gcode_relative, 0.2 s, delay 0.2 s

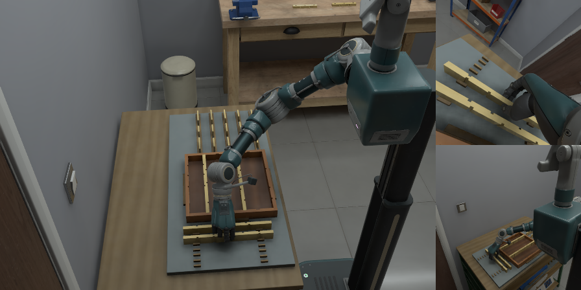R 498 115 867, 1 1 -100, -1 100 1, 7, tips 15 34 124, 24 56 126, 6 56 125, -10 40 64, -21 39 58. Base. Camera 562 1108 2147, -3 -75 -66, -100 6 -2

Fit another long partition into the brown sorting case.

G91 G1 X0.2 Y-0.2 Z12.5 A0.0 B0.0 C0.0 S0.0
M100 (ring) 0.1 -0.1 -2.5
M100 (little) -0.3 0.0 -2.1
